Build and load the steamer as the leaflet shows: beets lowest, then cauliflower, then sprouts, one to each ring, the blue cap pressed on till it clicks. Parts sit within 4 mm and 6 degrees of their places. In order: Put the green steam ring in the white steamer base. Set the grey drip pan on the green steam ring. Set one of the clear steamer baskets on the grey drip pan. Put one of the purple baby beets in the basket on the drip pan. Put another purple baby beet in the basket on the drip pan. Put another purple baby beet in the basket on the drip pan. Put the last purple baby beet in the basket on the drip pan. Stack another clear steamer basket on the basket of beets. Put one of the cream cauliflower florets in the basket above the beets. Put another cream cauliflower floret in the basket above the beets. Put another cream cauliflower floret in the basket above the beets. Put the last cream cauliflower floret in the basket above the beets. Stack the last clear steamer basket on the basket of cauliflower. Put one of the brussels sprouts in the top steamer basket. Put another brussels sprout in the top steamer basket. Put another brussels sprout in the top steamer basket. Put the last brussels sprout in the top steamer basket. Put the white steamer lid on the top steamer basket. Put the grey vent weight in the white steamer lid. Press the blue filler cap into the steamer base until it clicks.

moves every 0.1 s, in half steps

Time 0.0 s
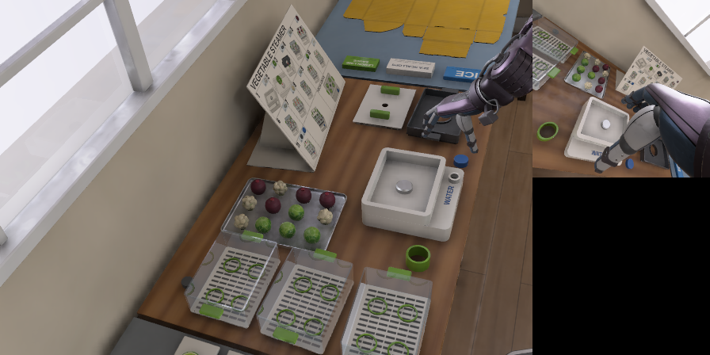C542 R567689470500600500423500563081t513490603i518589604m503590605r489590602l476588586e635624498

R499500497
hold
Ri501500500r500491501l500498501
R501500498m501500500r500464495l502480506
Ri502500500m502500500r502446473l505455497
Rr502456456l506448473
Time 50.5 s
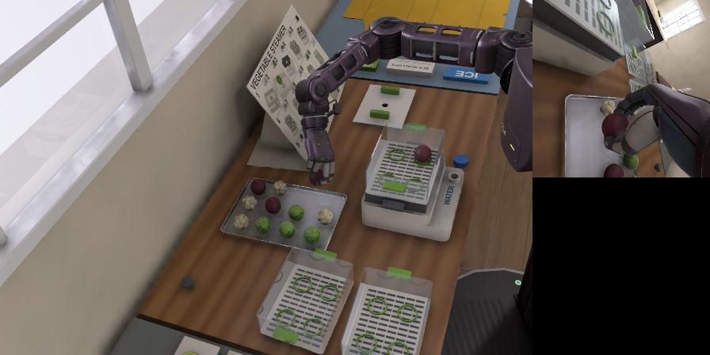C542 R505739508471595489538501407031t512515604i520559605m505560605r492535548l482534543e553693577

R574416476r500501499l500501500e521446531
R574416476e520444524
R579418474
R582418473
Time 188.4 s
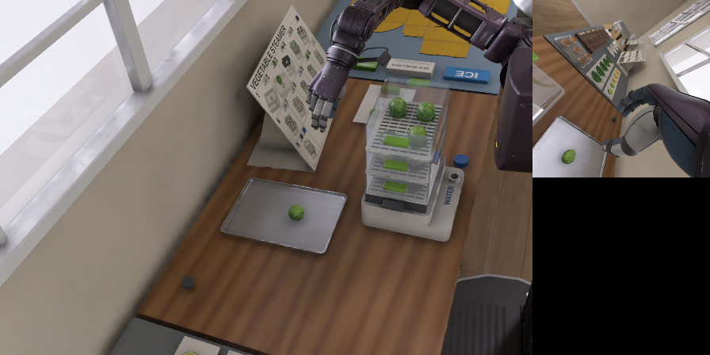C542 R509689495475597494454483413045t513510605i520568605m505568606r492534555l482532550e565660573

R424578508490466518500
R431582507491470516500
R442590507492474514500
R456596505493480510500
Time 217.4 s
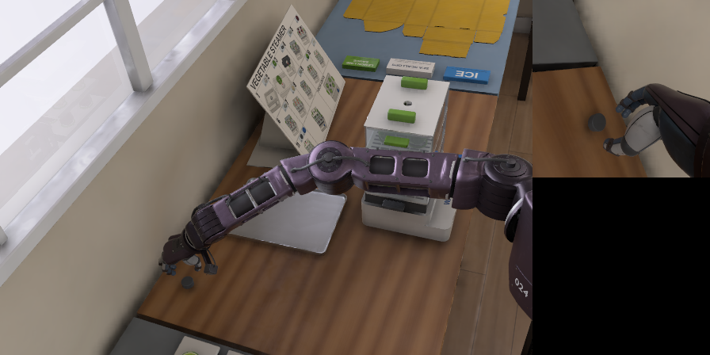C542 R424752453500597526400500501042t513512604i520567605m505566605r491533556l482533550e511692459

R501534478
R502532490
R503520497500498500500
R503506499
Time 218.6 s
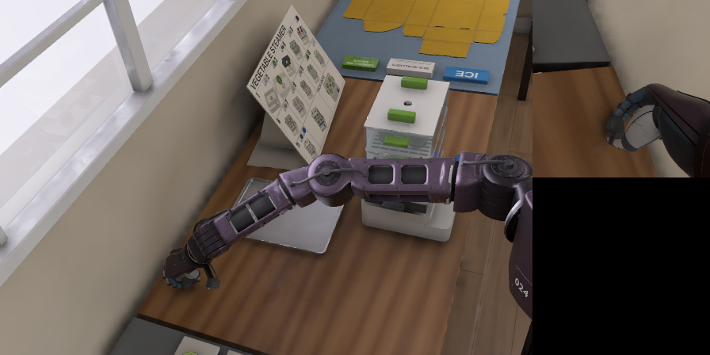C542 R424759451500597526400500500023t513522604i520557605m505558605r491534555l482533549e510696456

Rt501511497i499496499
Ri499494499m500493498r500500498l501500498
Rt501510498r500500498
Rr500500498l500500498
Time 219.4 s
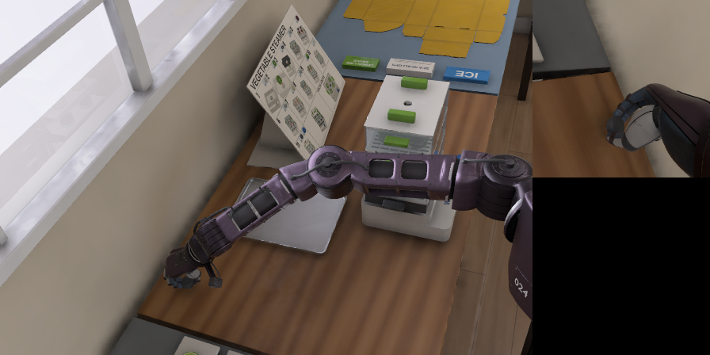C542 R426755447499597526400500497022t513522604i520556605m506557605r492533550l482533545e510693458

R532422442500484500500e509436524
R534416436500482500500r500501498l500501499
R534414436500482500500
R533414434501482498500
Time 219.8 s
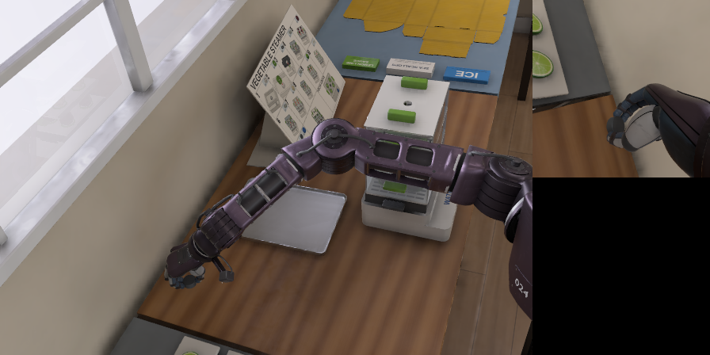C542 R431740436495597526401499486022t513522604i520556605m506557605r492534548l482534544e513681463

R533416434501482498500
R533414434500480500500t501511497r500501499l500501499
R534414436500480500500
R534414436499482497500e507456488
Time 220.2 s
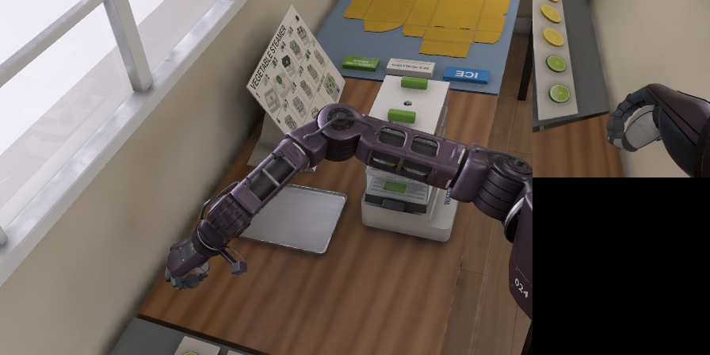C542 R439720421492596525404499471022t513522604i520556605m506557605r492535547l481535543e514673463

R533414434499482497500e506454481
R534414432500480500500
R533416434500482500500
R533416436500482500500
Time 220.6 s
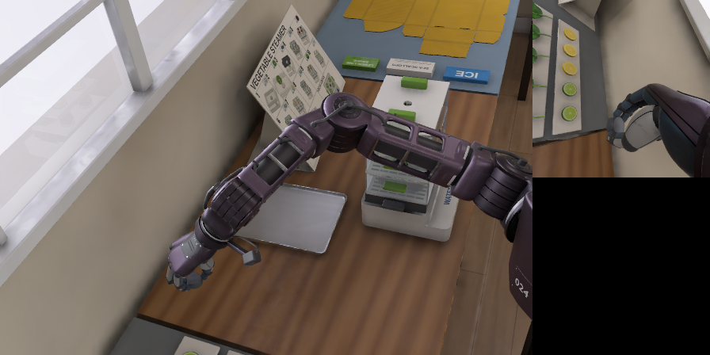C542 R445703408489597523409500459022t513522604i520556605m506557605r492535547l481535543e516664459

R533414436500482500500
R534414436500482500500
R534416436500482500500e510460463
R533416434500480500500e511458455
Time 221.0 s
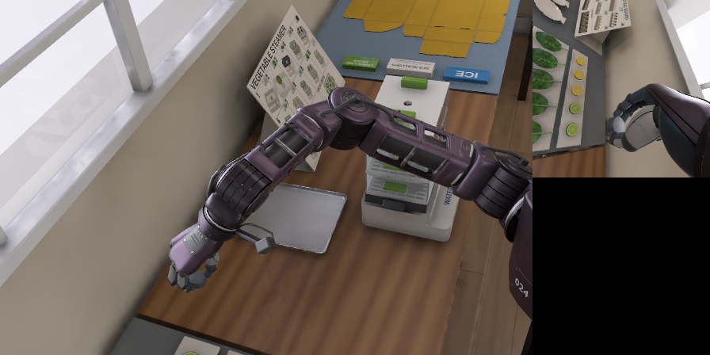C542 R452686395486597522415500447022t513522604i520556605m506557605r492535547l481535543e517656452

R533416436500482500500e515456452
R532422442500482500500e519456452
R530430447500484500500e523456453
R521452463500490500500e518468464
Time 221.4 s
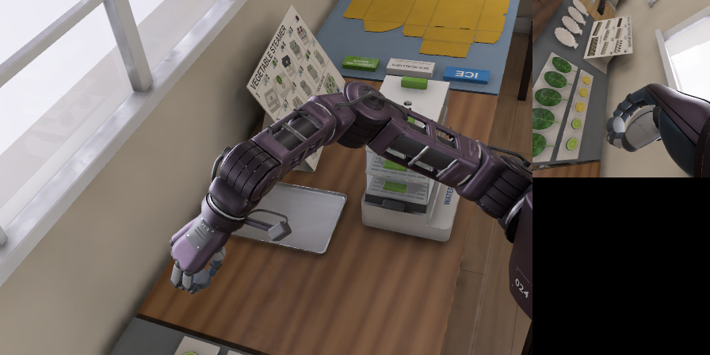C542 R457672384484597520422500438022t513522604i520556605m506557605r492535547l481535543e521647442

R510476482
hold
hold
hold
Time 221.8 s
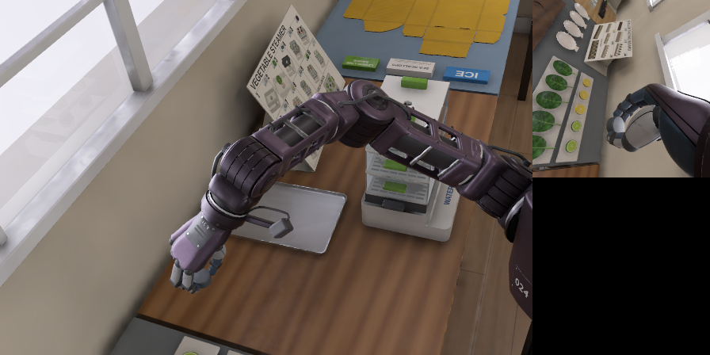C542 R458669382484597520423500436022t513522604i520556605m506557605r492535547l481535543e522645439

hold
hold
R505500498
hold
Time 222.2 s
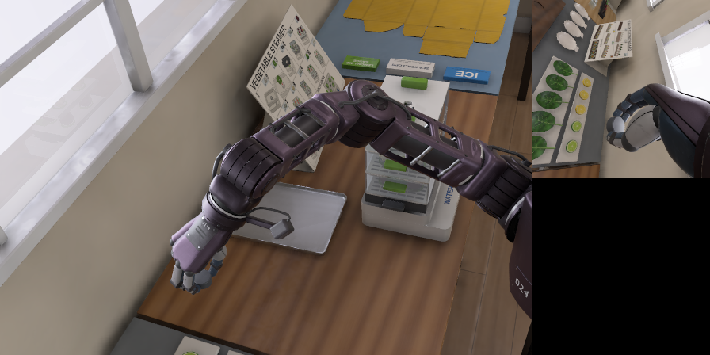C542 R458669382484597520423500436022t513522604i520556605m506557605r492535547l481535543e522645439

hold
hold
B498499498
B491496491
B482493480
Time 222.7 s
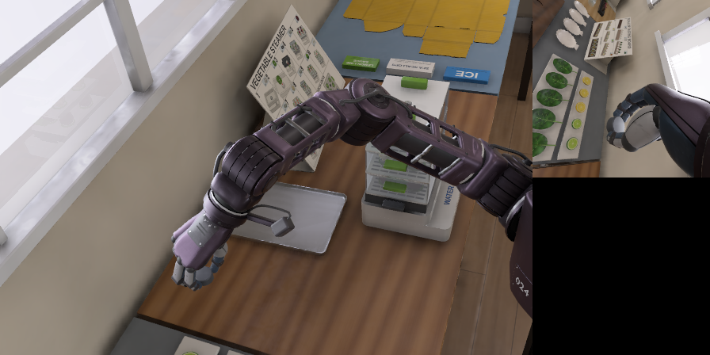C542 R458670386484597521422501438022t513522604i520556605m506557605r492535547l481535543e523645442

B472489469
B462486459
B453483450
B447481443
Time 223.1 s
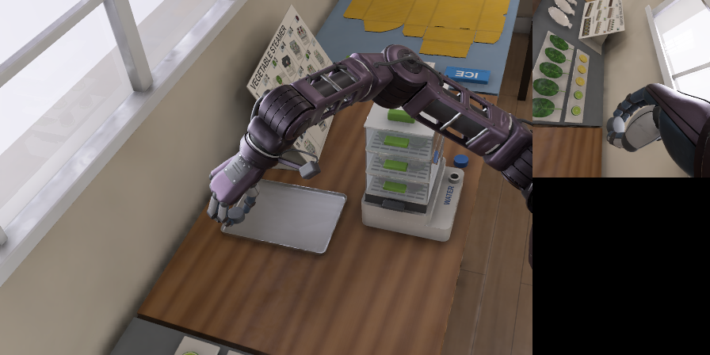C542 R471669419487597522414500448022t513522604i520556605m506557605r492535547l481535543e540645463

B442480437
B438479434
B435478431
B434477429
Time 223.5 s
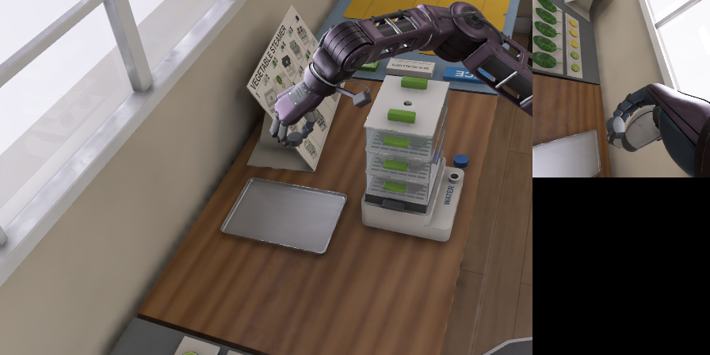C542 R499669465491597524406500466022t513522604i520556605m506557605r492535547l481535543e574645494

B436478430
B437478432
B441480436
B447482443
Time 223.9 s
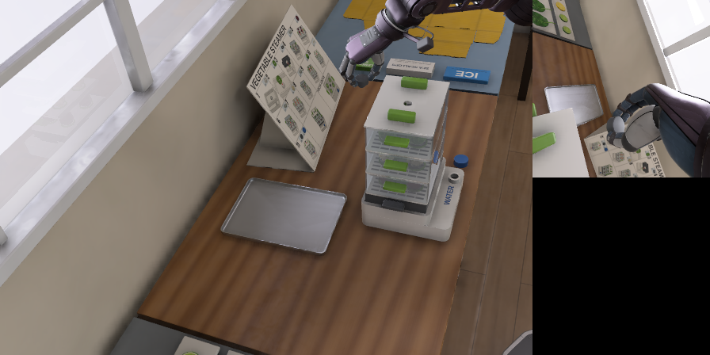C542 R534669504496597525401500485022t513522604i520556605m506557605r492535547l481535543e613645518

B453483450
B461485458
B471489467
B481493478
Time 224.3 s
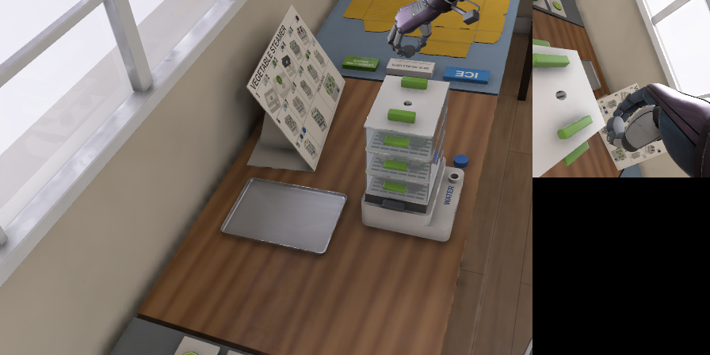C542 R556669523498597526400500496022t513522604i520556605m506557605r492535547l481535543e641645530

B491496490
hold
hold
hold
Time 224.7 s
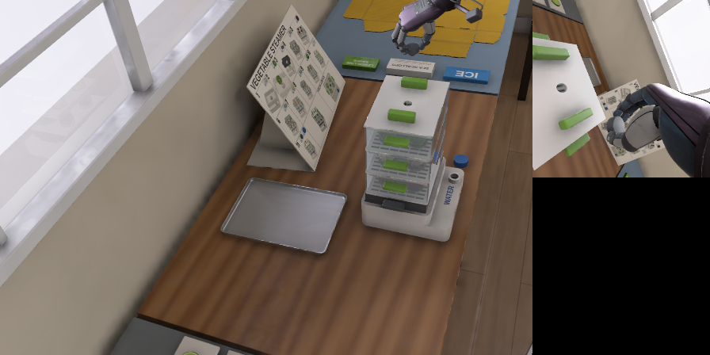C542 R559669525499597526400500497022t513522604i520556605m506557605r492535547l481535543e645645531

hold
R505496498
hold
hold
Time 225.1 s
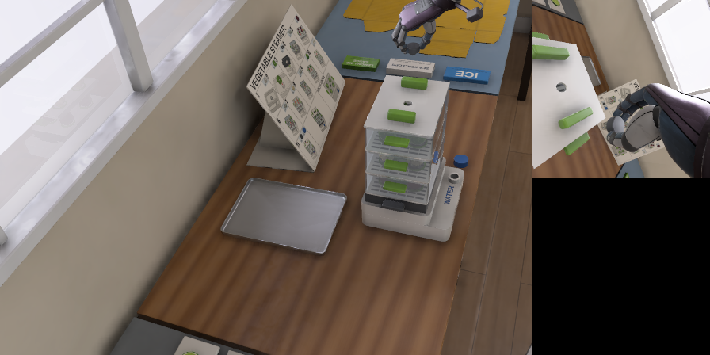C542 R559669526499597526400500497022t513522604i520556605m506557605r492535547l481535543e645645531

R495514472500492500500
R489528445500484500500
R483542420500476500500
R478548410500474500500
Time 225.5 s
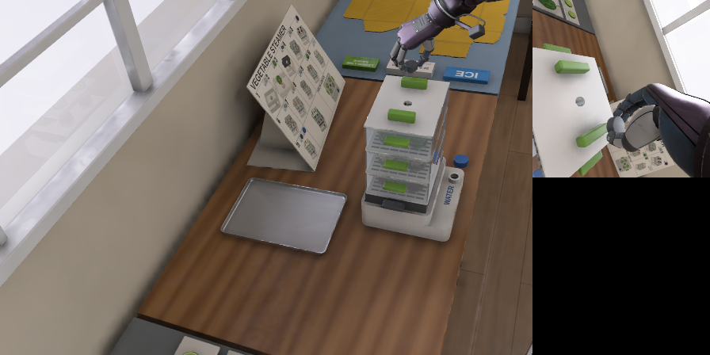C542 R556676514496597526401500485022t513522604i520556605m506557605r492535547l481535543e643647530

R481544418500476500500e477512483
R486532437500482500500e483508484
R494518464499490502500e491504492
hold
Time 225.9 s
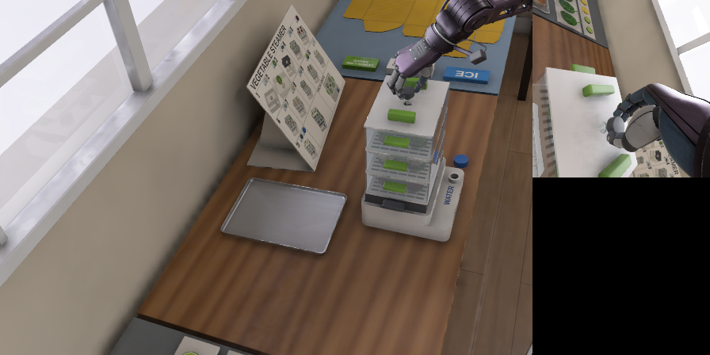C542 R553682503493597525403500474022t513522604i520556605m506557605r492535547l481535543e639649527

R502500496
hold
hold
R502506496500498500500
R503514497
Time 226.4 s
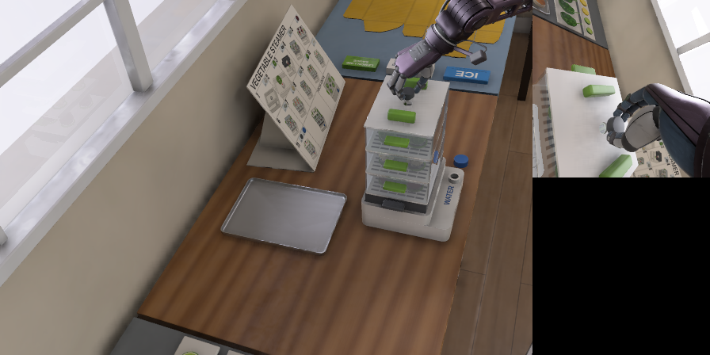C542 R553682503493597525403500474022t513522604i520556605m506557605r492535547l481535543e639649527

R503516497
R501510498
R502508496
R502508496
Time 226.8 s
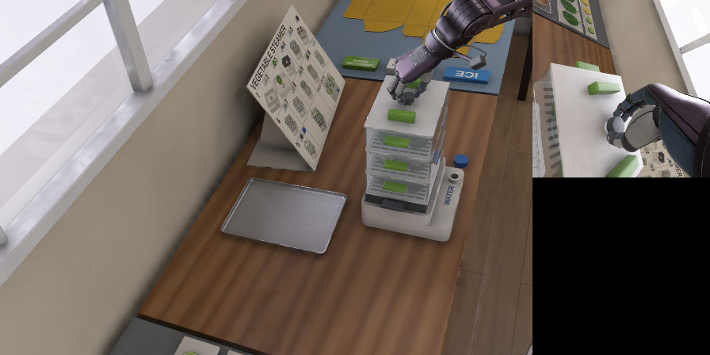C542 R553685503493597525404500474022t513522604i520556605m506557605r492535547l481535543e639650529

R502508496
hold
R502502496
hold
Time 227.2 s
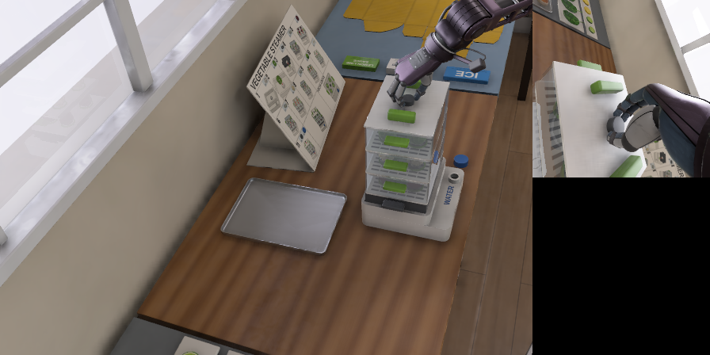C542 R553687503493597525404500474022t513522604i520556605m506557605r492535547l481535543e638650529

hold
hold
Rt501506499i500498499m499497499
R502496496t500499500i500499500m500499500
R502494496t500498500i500502500m500502500
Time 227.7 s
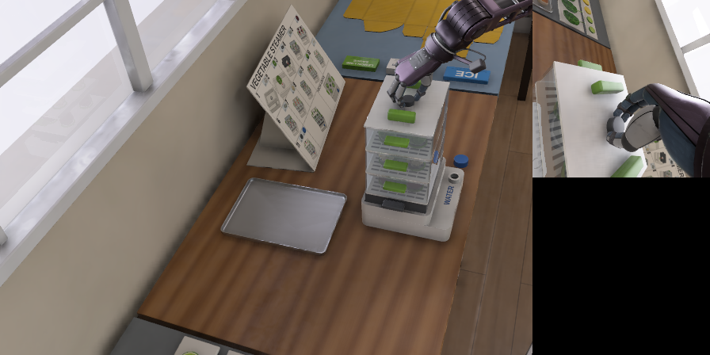C542 R553687503493597525404500474023t513521604i520556605m505557605r492535547l481535543e638650529

R503490497t500496500i500504500m501504500
R512472499501496498500t500490500i500512500m500511500r500500501l500500501
R524452500500490500500t500489500i500512500m500511500r500499505l501498502
R556450503500474500500r500499504l501498504
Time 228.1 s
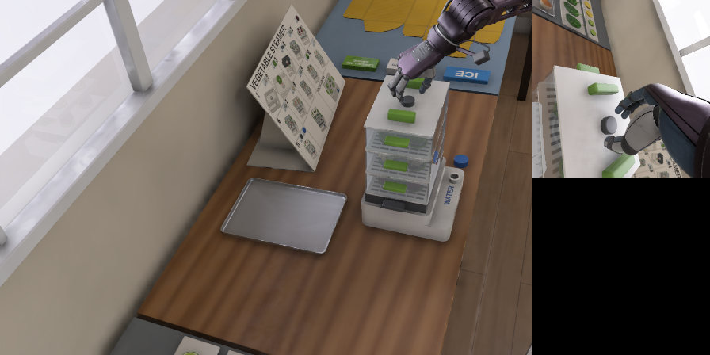C542 R555681503492597525404500471041t513513605i520566605m506566605r492535548l482534544e640649529

R586462507500458500500t500496500l500499503e563496565
R601486518498446499500r500500502l500500502e573514582
R597510527499444497500l500500503
R588534539499444497500r500500502l500500502
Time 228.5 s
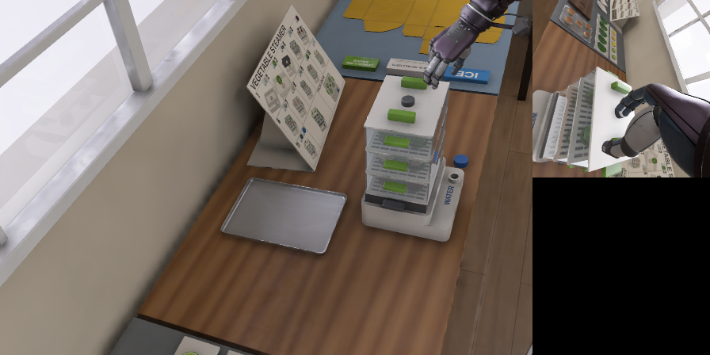C542 R574678507484597520420500440048t513509605i520570605m506570605r492534552l482533547e654651545

R579548548499444497500r500500502l500500502
R568562558499446497500
R559570565499450497500r500500502l501500501
R546576568499454497500e544562539
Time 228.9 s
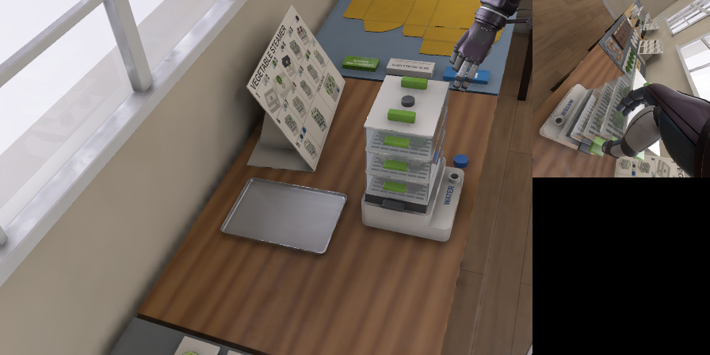C542 R586687517479597514444500417049t513509605i520570605m506570605r492534554l482533549e665666558

R538582567501458498500e537554529
R530590557501466498500l500500501
R521598542501474498500
R512604527501484498500
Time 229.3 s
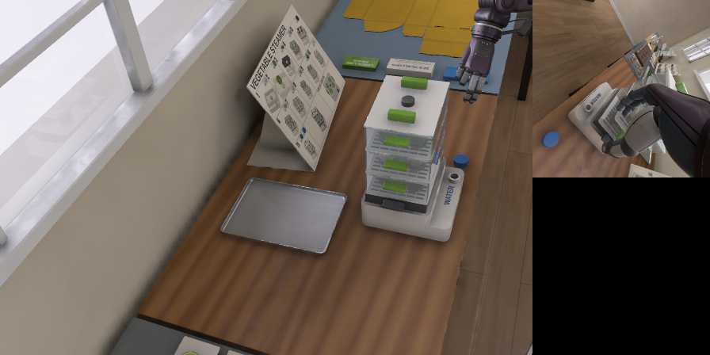C542 R594708531477597507470500404049t513509605i520570605m506570605r492534555l482533550e672677564

R508608517501492498500
R504608506500496500500e510534507
R503610499
R502610496
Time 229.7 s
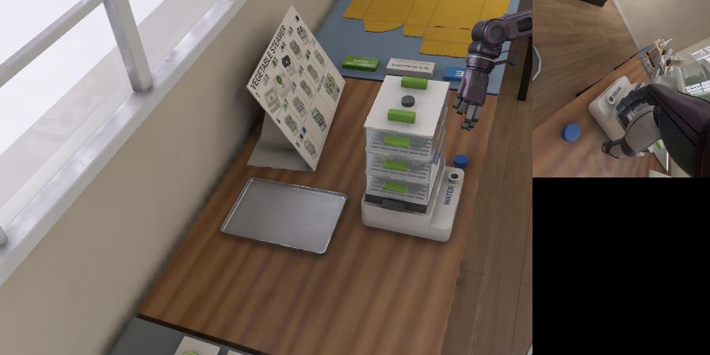C542 R595730533477597506475500403049t513509605i520570605m506570605r492534555l482533550e673685565

R503608499
R501594498
R501574498
R502542496
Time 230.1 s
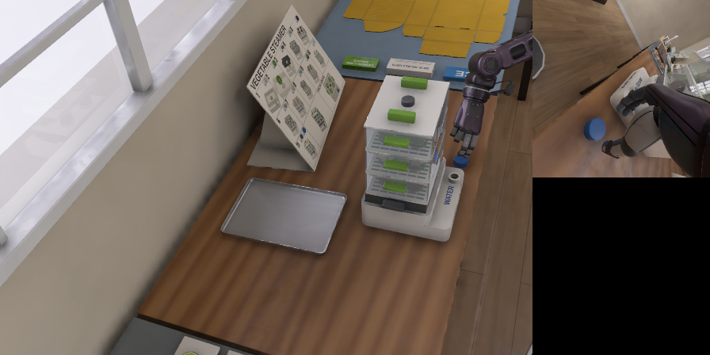C542 R595751533477597506474500403049t513509605i520570605m506570605r492534555l482533550e671692565

hold
hold
R501498498
R501502498
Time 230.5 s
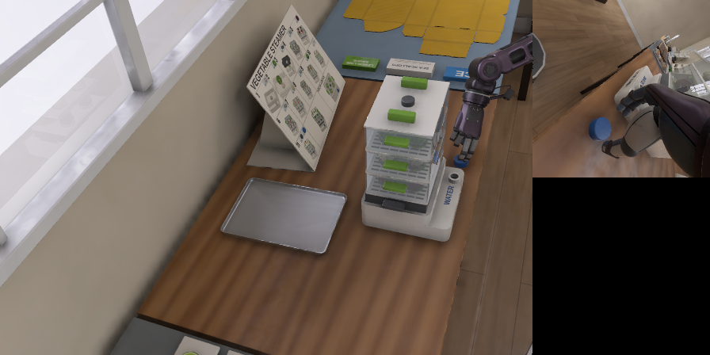C542 R595752533477597506475500403049t513509605i520570605m506570605r492534555l482533550e671693565

R501518498e498502499
R501532498e490506498
R501536498
R501532498
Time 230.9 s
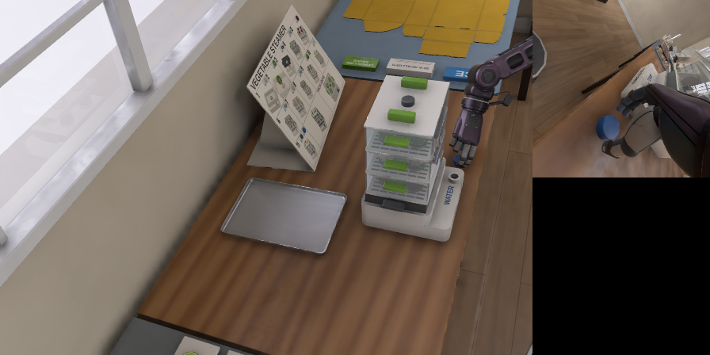C542 R595758533477597506475500403049t513509605i520570605m506570605r492534555l482533550e670694564

R501518498
R501506498
hold
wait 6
Rt500512500i500488500m500488500
